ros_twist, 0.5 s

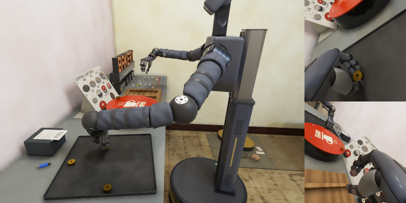R 550 -302 209, 14 41 -90, 30 85 44, 35, tips 15 22 125, 24 71 126, 6 72 125, -10 40 66, -21 39 60. L 505 464 22, 0 -1 -100, -43 91 -1, 22, tips 15 -26 124, 24 -64 125, 7 -63 126, -10 -40 66, -21 -39 60. Base. Camera 135 1036 504, 24 -90 -37, -97 -26 0

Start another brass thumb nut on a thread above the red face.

right_twist: {linear: {x: 0.000, y: 0.000, z: 0.000}, angular: {x: 0.00, y: 0.00, z: 0.00}}
right_gripper: {position: 0.035}
right_thumb: {thumb_x: 0.000, thumb_y: 0.000, thumb_z: 0.000}
right_index: {index_x: 0.000, index_y: 0.000, index_z: 0.000}
right_middle: {middle_x: 0.000, middle_y: 0.000, middle_z: 0.000}
right_ring: {ring_x: 0.000, ring_y: 0.000, ring_z: 0.000}
right_little: {little_x: 0.000, little_y: 0.000, little_z: 0.000}
left_twist: {linear: {x: 0.000, y: 0.000, z: 0.022}, angular: {x: 0.00, y: 0.00, z: 0.00}}
left_gripper: {position: 0.006}
left_thumb: {thumb_x: 0.001, thumb_y: -0.012, thumb_z: -0.003}
left_index: {index_x: -0.002, index_y: 0.001, index_z: -0.001}
left_middle: {middle_x: 0.000, middle_y: 0.003, middle_z: -0.003}
left_ring: {ring_x: 0.000, ring_y: 0.000, ring_z: -0.006}
left_little: {little_x: 0.002, little_y: 0.000, little_z: -0.005}
cmd_vel: {linear: {x: 0.000, y: 0.000}, angular: {z: 0.000}}
